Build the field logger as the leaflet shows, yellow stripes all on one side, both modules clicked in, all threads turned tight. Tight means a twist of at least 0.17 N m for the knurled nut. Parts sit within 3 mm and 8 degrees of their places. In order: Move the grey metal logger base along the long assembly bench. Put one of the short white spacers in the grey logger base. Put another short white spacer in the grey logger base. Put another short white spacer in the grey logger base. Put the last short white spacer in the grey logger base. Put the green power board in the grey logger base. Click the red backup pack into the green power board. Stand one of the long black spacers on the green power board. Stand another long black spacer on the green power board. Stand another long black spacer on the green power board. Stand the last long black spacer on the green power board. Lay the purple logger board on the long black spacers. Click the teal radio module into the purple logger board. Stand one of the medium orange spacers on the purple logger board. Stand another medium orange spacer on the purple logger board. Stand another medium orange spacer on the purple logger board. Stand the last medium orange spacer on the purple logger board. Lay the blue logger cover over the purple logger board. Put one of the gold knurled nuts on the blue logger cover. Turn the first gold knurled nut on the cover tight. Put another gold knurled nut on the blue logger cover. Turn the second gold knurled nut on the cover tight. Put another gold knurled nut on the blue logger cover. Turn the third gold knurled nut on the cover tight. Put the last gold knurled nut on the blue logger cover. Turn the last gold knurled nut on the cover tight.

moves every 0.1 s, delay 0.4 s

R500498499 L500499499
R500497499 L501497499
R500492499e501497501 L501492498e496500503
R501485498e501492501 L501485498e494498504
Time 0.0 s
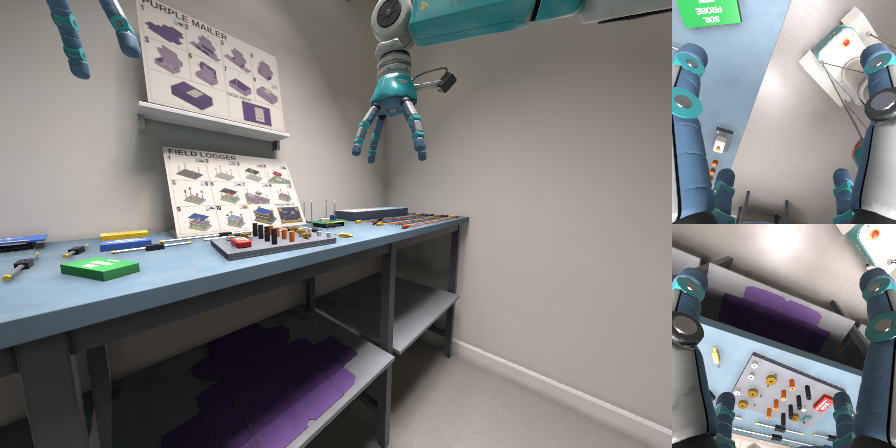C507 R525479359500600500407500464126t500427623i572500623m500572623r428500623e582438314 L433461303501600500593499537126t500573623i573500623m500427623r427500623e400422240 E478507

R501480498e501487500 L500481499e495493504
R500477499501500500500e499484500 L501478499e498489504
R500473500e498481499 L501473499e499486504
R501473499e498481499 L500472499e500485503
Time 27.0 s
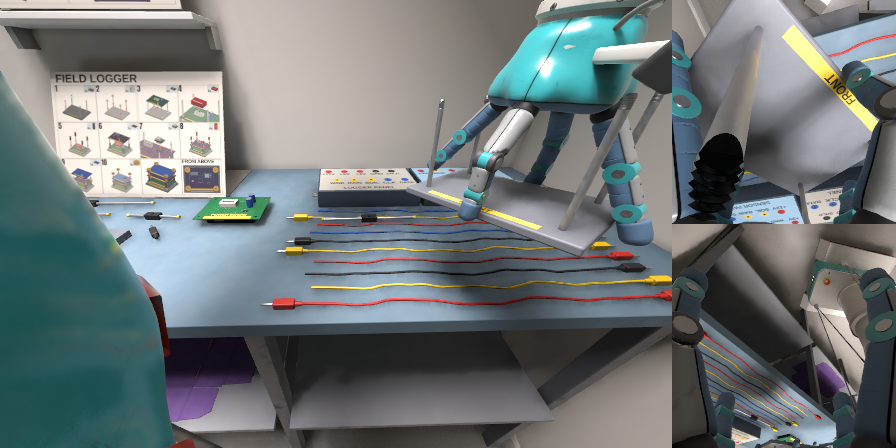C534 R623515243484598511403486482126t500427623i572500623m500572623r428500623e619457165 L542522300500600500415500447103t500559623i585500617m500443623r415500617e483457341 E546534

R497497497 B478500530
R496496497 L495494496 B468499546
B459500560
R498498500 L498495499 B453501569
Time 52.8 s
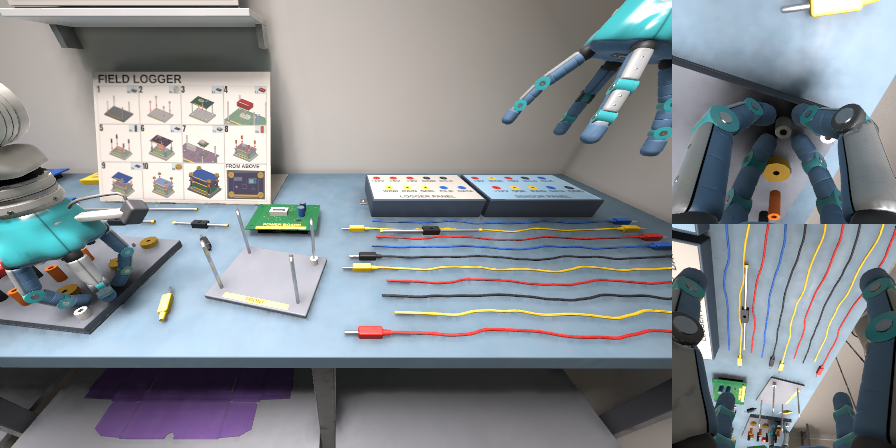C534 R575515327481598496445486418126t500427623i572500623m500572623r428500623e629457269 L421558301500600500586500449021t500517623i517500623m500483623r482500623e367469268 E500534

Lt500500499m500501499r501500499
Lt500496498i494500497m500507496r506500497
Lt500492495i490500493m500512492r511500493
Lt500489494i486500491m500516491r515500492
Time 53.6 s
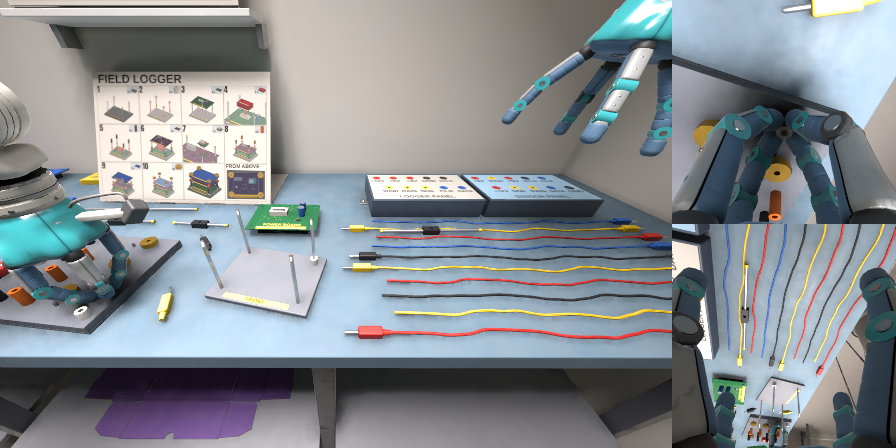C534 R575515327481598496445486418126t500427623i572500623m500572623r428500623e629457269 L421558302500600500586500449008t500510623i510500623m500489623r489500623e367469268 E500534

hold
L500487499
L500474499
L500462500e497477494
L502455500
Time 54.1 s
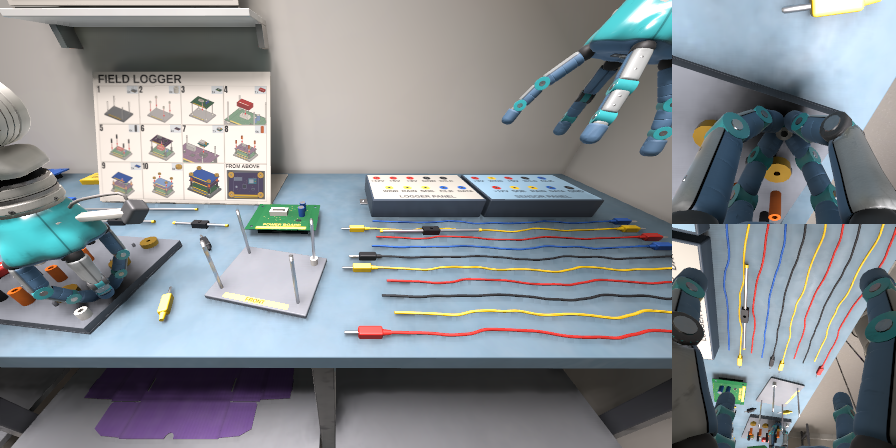C534 R575515327481598496445486418126t500427623i572500623m500572623r428500623e629457269 L421558302500600500586500449006t500510623i509500622m500490623r489500623e367469268 E500534

L511454499
L522459498
L536473498
L546487498500499500500
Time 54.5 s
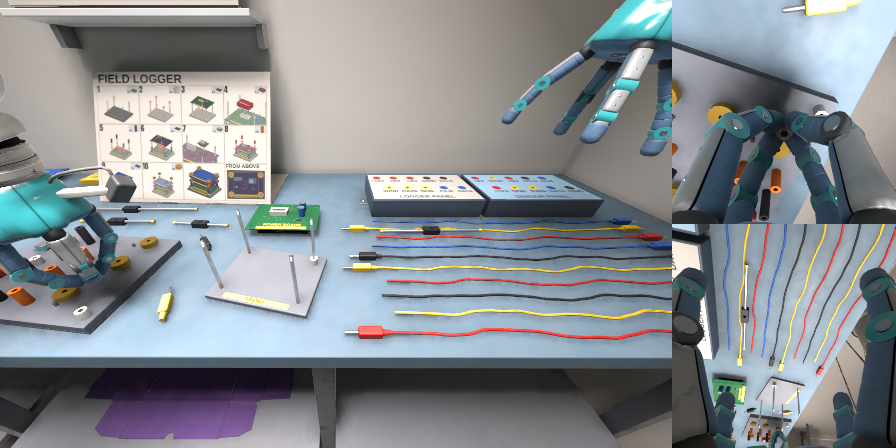C534 R575515327481598496445486418126t500427623i572500623m500572623r428500623e629457269 L421548302500600500586500449006t500510623i509500622m500490623r489500623e366463266 E500534

L550496497e534502536
L551498497e536503535
L551499496e539505533
L551499496
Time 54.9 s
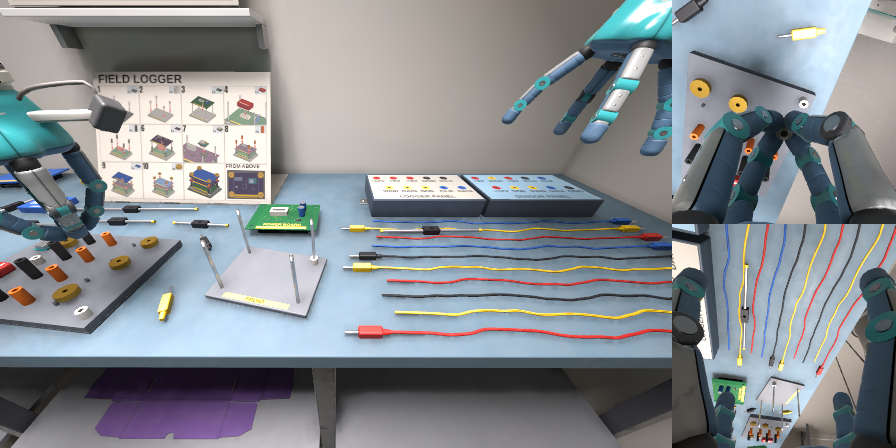C534 R575515327481598496445486418126t500427623i572500623m500572623r428500623e629457269 L431531301500600501586500448006t500510623i509500622m500490623r489500623e369457269 E500534

L551499497
L551499497500499500500
L549499497
L546499497
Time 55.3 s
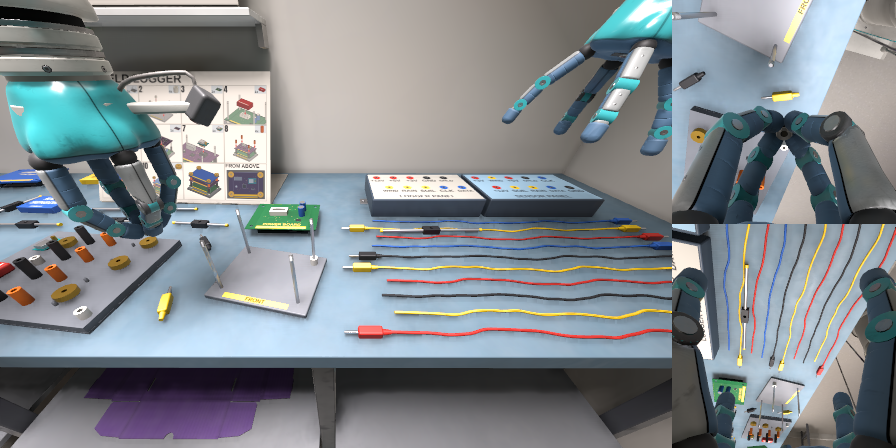C534 R575515327481598496445486418126t500427623i572500623m500572623r428500623e629457269 L453531300500600500586500449006t500510623i509500622m500490623r489500623e385458284 E500534

L535503497
L522506498
L510504499
hold
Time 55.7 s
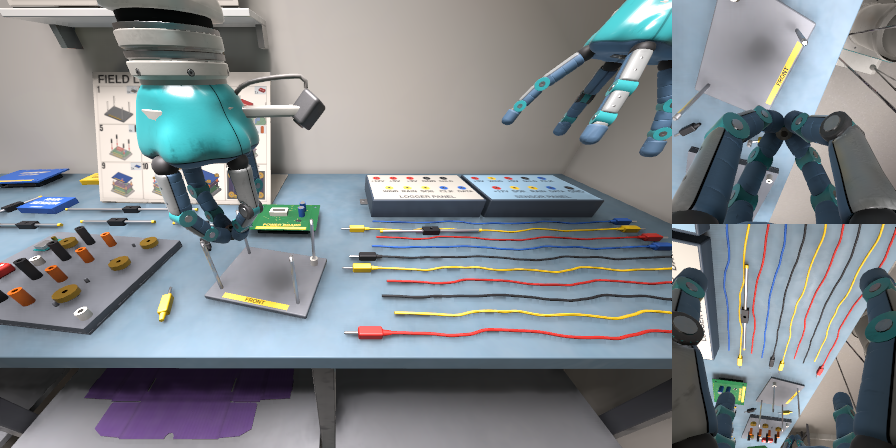C534 R575515327481598496445486418126t500427623i572500623m500572623r428500623e628457269 L476531298500600500587500450006t500510623i509500622m500490623r489500623e406461295 E500534

hold
L499499499
hold
hold
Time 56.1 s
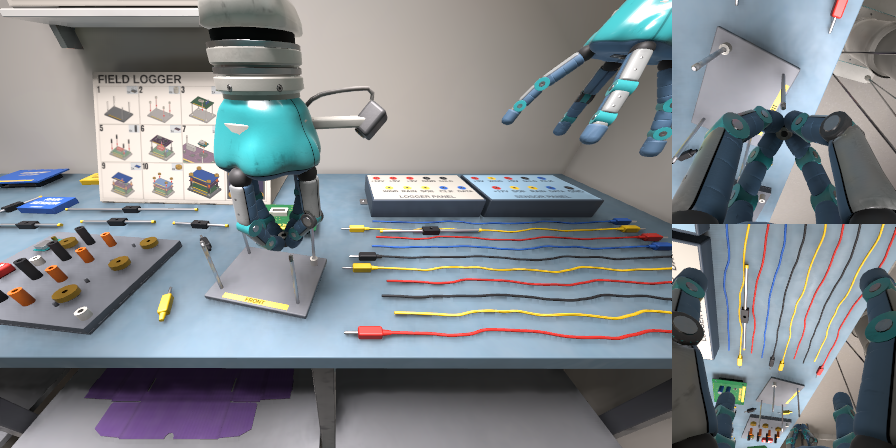C534 R575515327481598496445486418126t500427623i572500623m500572623r428500623e629457269 L487533298500600500587500450006t500510623i509500622m500490623r489500623e416464298 E500534

L501504500
L502509500
L502509500
L501507500
L500507499
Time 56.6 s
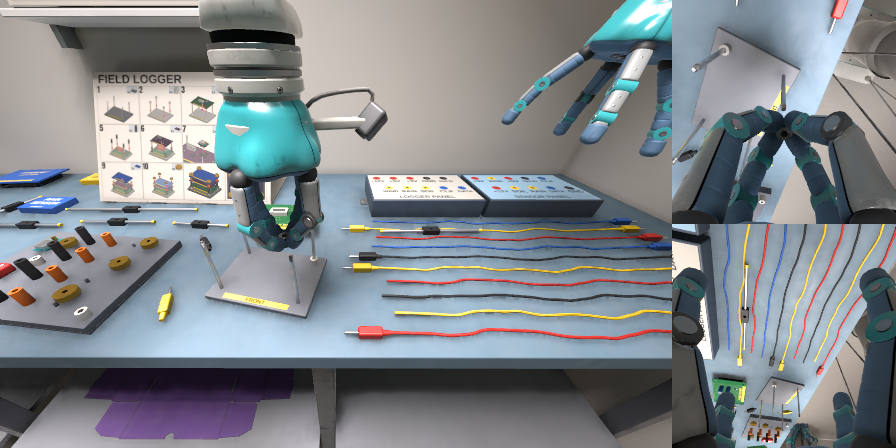C534 R575515327481598496445486418126t500427623i572500623m500572623r428500623e629457269 L487533298500600500587500450006t500510623i509500622m500490623r489500623e416464298 E500534

L500506499i489501494m499513493
L500503499
hold
hold
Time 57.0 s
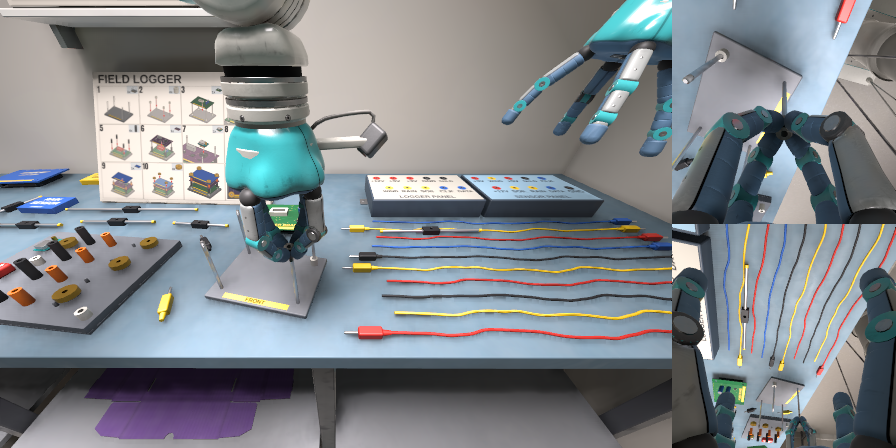C534 R575515327481598496445486418126t500427623i572500623m500572623r428500623e629457269 L487538298500600500587500450006t500510623i509500622m500490623r489500623e417466298 E500534

hold
L500507499
L500516499
L500523499
L500526499
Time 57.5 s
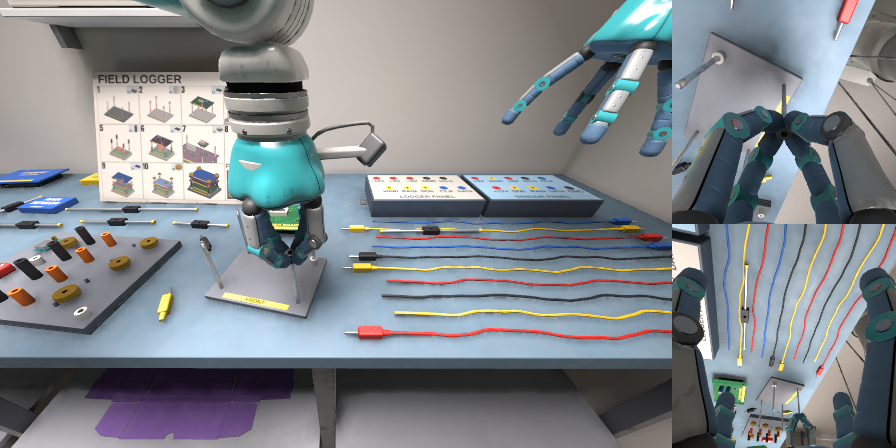C534 R575515327481598496445486418126t500427623i572500623m500572623r428500623e629457269 L487539298500600500587500450006t500510623i509500623m500490623r489500623e417468298 E500534

L500526499t500490494i489501494m499513493r513501493
L500524499i489501494m499513493r513501493e505511500
L500518499i489501494m499513494r513501493e505508500
L500512499t500493496i491501495m499510495r510501495e502508499
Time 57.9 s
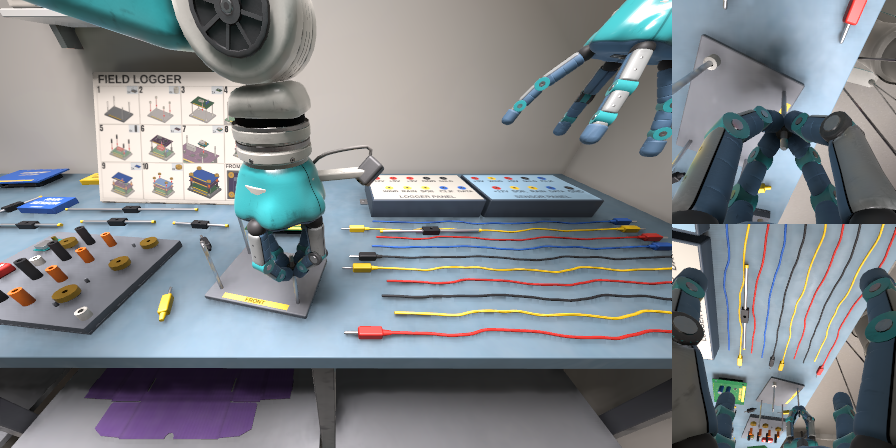C534 R575515327481598496445486418126t500427623i572500623m500572623r428500623e629457269 L487546298500600500587500450006t500510623i509500623m500490623r490500623e418472298 E500534

L499506499t500498499i497500499m500504499r503500499e500506499
Lt500501500i501500500m500499500r499500500
L500499499t500502500i502500500m500498500r498500500
Lt500503499i503500499m500497499r497500499
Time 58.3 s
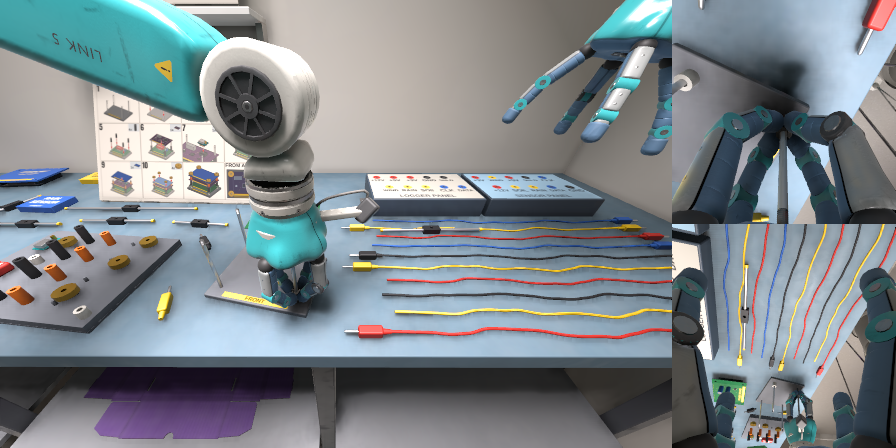C534 R575515326481598496445486418126t500427623i572500623m500572623r428500623e628457269 L487556298500600500587500450006t500509623i509500623m500490623r490500623e420477298 E500534

Lt500504499i504500499m500496499r496500499
Lt500506500i505500500m500495500r494500500
Li505500501r496500501
hold
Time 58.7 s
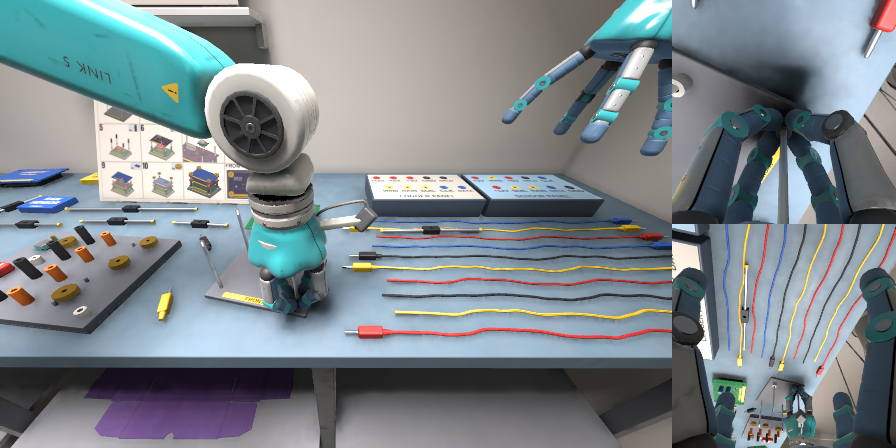C534 R575515327481598496445486418126t500427623i572500623m500572623r428500623e628457269 L487559298500600500587500450010t500511623i511500623m500488624r488500623e420479297 E500534

hold
hold
hold
L500485499
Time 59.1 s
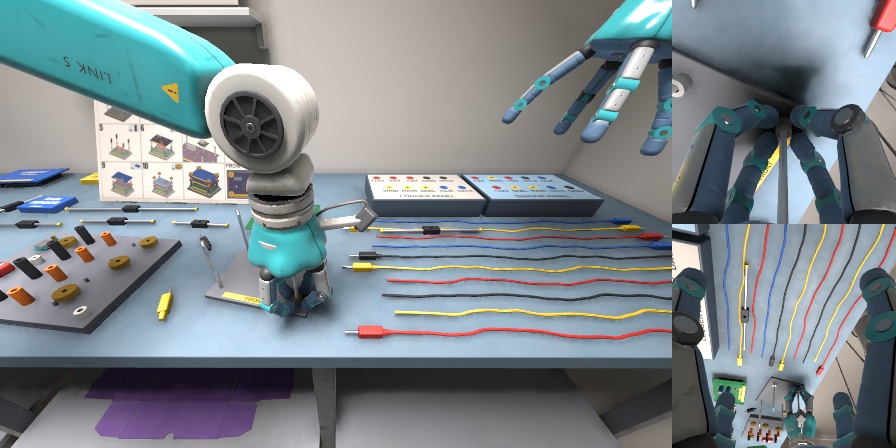C534 R575515327481598496445486418126t500427623i572500623m500572623r428500623e629457269 L487559298500600500587500450019t500517623i516500623m500484623r483500623e420479297 E500534

L500469499
L499458500
L496452499
L481458498500498500500
L465470497500495500500
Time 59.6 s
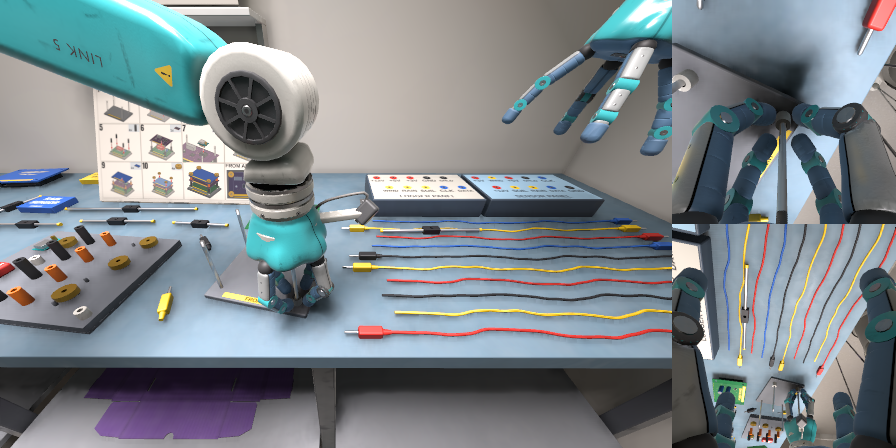C534 R575515327481598496445486418126t500427623i572500623m500572623r428500623e629457269 L487554298500600500587500450022t500518623i517500623m500483623r483500623e420477298 E500534

L454484496500494500500
L449494495500493500500
L448498494500493500500
L448499494499493501500
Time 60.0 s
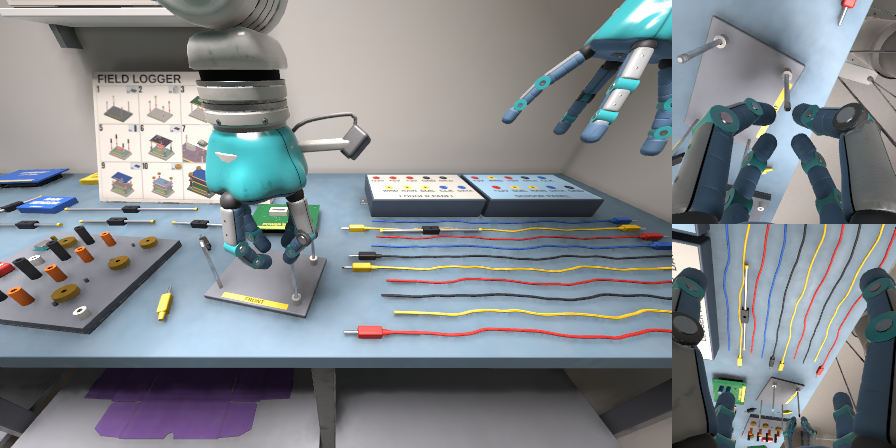C534 R575515327481598496445486418126t500427623i572500623m500572623r428500623e628457269 L481536298500600500588500452022t500518623i517500623m500483623r483500623e413466297 E500534

L448499495499493501500e457491470
L448499495500493500500
L448499495500493500500
L449501495500493500500
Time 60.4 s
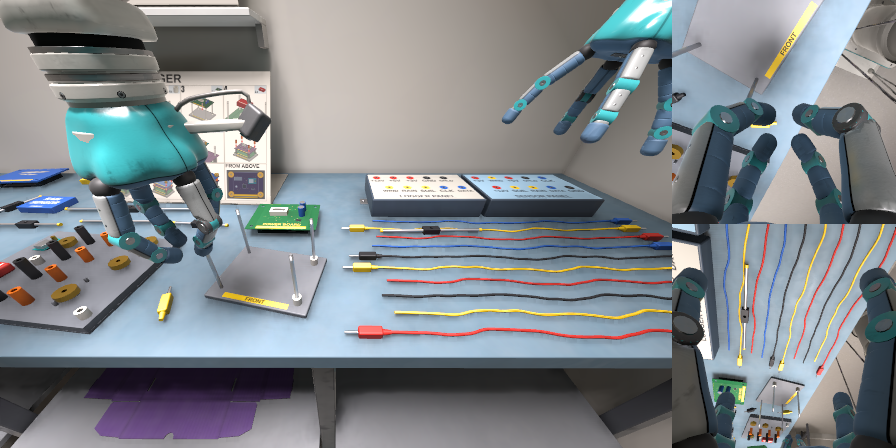C534 R575515327481598496445486418126t500427623i572500623m500572623r428500623e629457269 L459534296500600501592500461022t500518623i517500623m500483623r483500623e392461289 E500534

L454509495500494500500
L461519496500495501500
L476523497500497501500
L491522498
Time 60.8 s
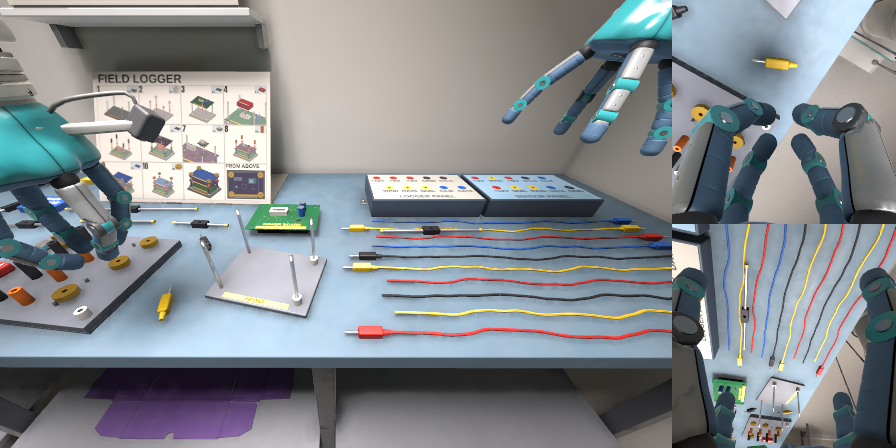C534 R575515327481598496445486418126t500427623i572500623m500572623r428500623e629457269 L436534294500600500596500472022t500518623i517500623m500483623r483500623e373458274 E500534

L499513499
hold
hold
hold
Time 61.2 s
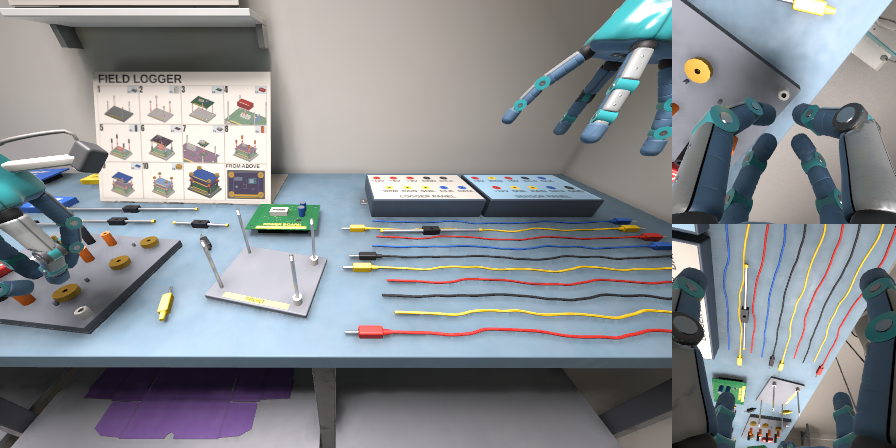C534 R575515327481598496445486418126t500427623i572500623m500572623r428500623e629457269 L422543293500600500597500478022t500518623i517500623m500483623r483500623e364459262 E500534

L500508500e502501504
L500518499
L500521499
L500521499
L500517499
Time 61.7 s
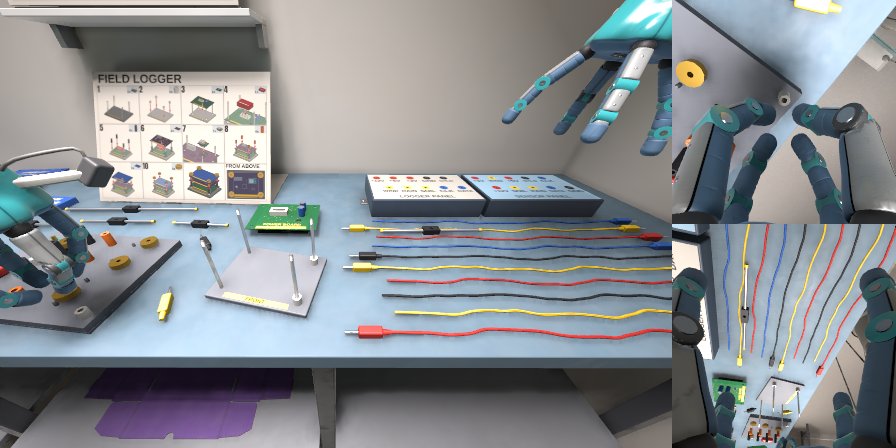C534 R575515327481598496445486418126t500427623i572500623m500572623r428500623e629457269 L422545293500600500597500478022t500518623i517500623m500483623r483500623e364461262 E500534

L500512499
hold
L500500499
hold
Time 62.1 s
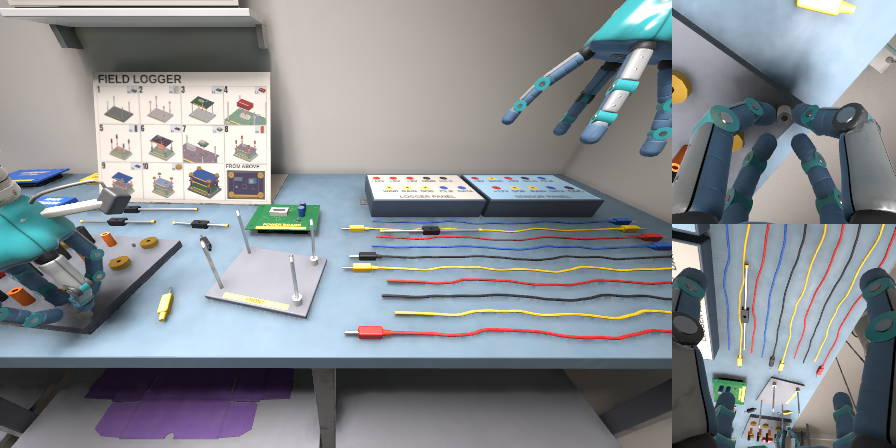C534 R575515327481598496445486418126t500427623i572500623m500572623r428500623e629457269 L422554293500600500597500478022t500518623i517500623m500483623r483500623e365466265 E500534

Lt500496500i495500500m500506500r505500500
hold
L500499500t500496500i495500500r505500500
Lt500495500i494500499m500506499r506500499
Li494500500m500506500r506500500
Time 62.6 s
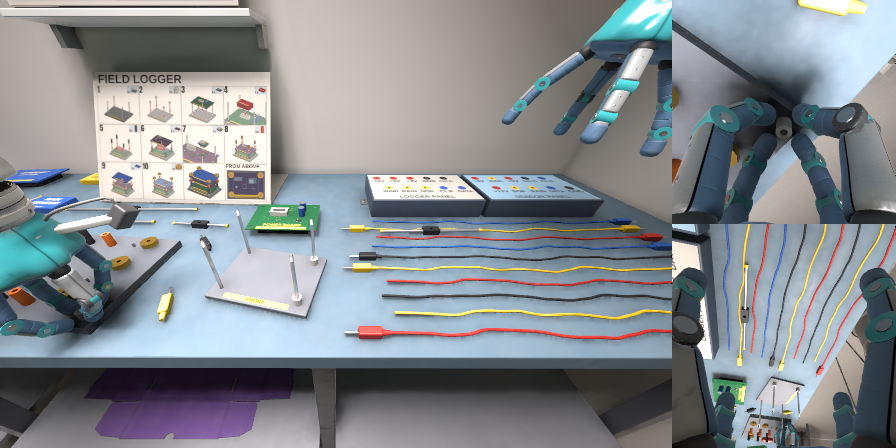C534 R575515327481598496445486418126t500427623i572500623m500572623r428500623e629457269 L422558293500600500597500478022t500518623i517500623m500483623r483500623e366468266 E500534

Lt500496500m500506500
L500499499t500498499i496500498m500504498r504500498
Lt500495496i491500494m500509493r509500494
Lt500491494i487500491m500513490r513500491
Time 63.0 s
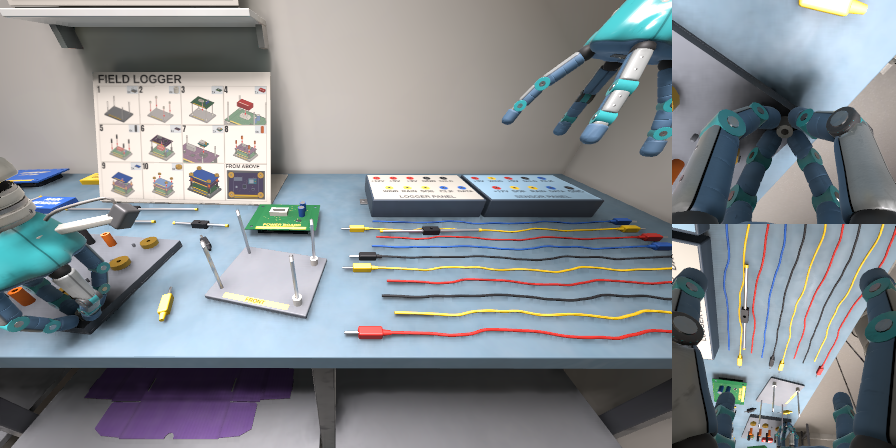C534 R575515327481598496445486418126t500427623i572500623m500572623r428500623e629457269 L422558293500600500597500478011t500513623i512500623m500488624r488500623e366468266 E500534

Lm500513492
Lt500492496i488500493m500511494
hold
hold
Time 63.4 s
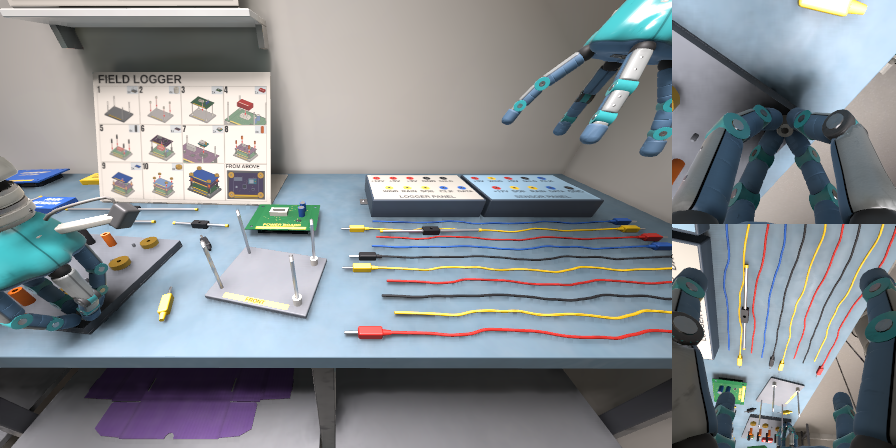C534 R575515327481598496445486418126t500427623i572500623m500572623r428500623e629457269 L422558293500600500597500478008t500512623i511500624m500491624r489500624e366468266 E500534

L500488499
L500476499
L500464500
L501457500
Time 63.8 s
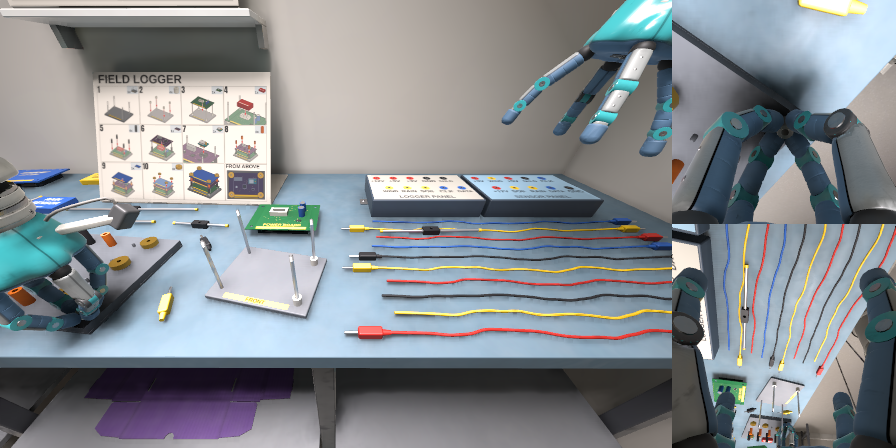C534 R575515327481598496445486418126t500427623i572500623m500572623r428500623e629457269 L422558293500600500597500478007t500511622i510500622m500491622r490500622e366468266 E500534

L507455504
L514459510
L525471519500501500500e516488521
L534484525500502500500
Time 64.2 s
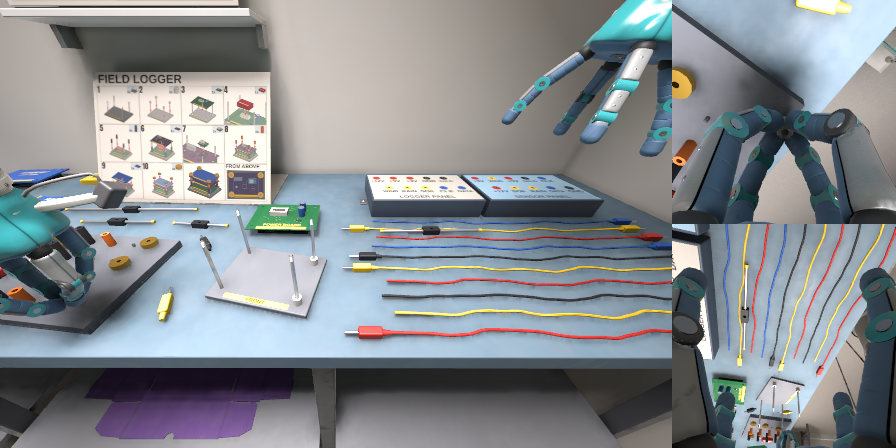C534 R575515327481598496445486418126t500427623i572500623m500572623r428500623e629457269 L422549293500600500597500478007t500511622i510500622m500491622r490500622e365463263 E500534

L538493528500503500500
L538498528500503500500
L539499528500502500500
L539499527500502500500
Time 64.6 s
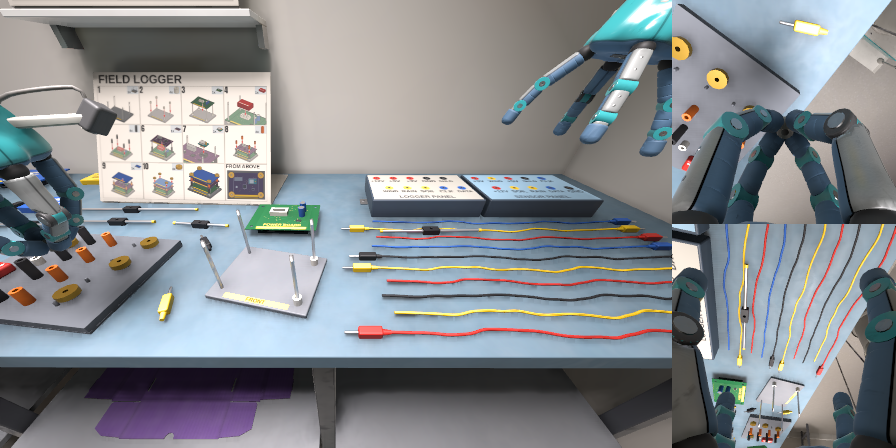C534 R575515327481598496445486418126t500427623i572500623m500572623r428500623e629457269 L428532298500600501597500477007t500511622i510500622m500491622r490500622e368455266 E500534

L538499527501503500500
L535500525
L526503518500502500500
L516506511
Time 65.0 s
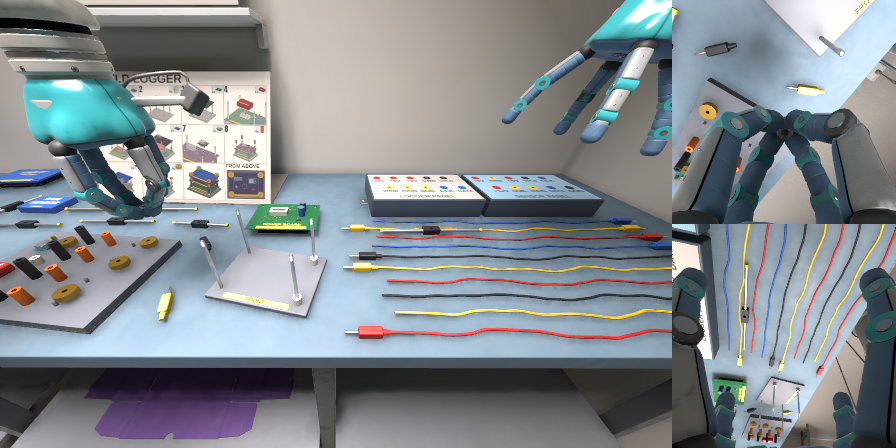C534 R575515327481598496445486418126t500427623i572500623m500572623r428500623e629457269 L446530310500600500596500473007t500511622i510500622m500491622r490500622e382458282 E500534

L507504505
L501501501501500500500
hold
hold
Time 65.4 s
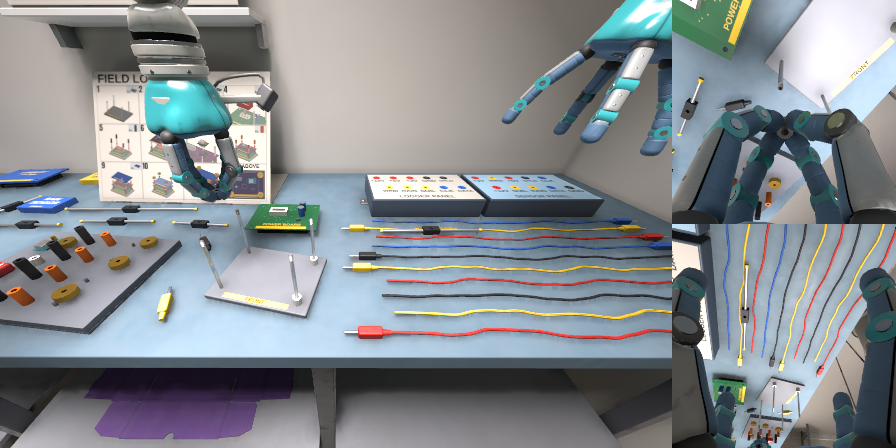C534 R575515327481598496445486418126t500427623i572500623m500572623r428500623e628457269 L460531321500600499595500470007t500511622i510500622m500491622r490500622e397461291 E500534

L501504500
L502509501
L502509500
L501507500
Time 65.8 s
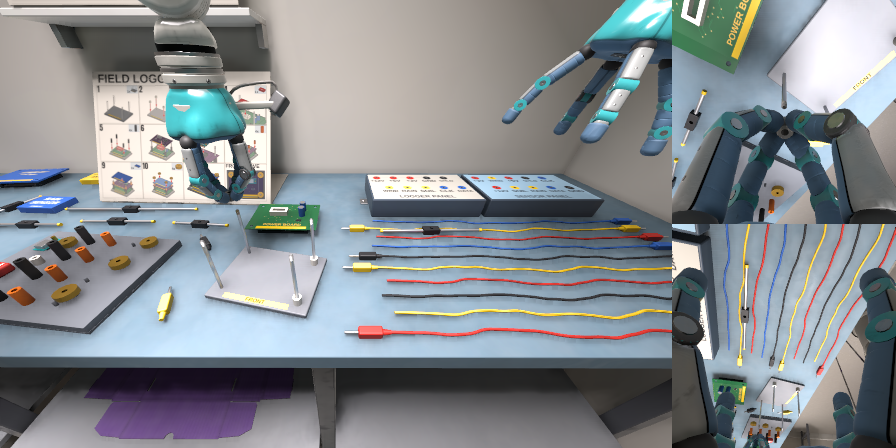C534 R575515327481598496445486418126t500427623i572500623m500572623r428500623e629457269 L462533323500600500595500469007t500511622i510500622m500491622r490500622e399462292 E500534

L501506500
L500506499
L500503499
L500500499
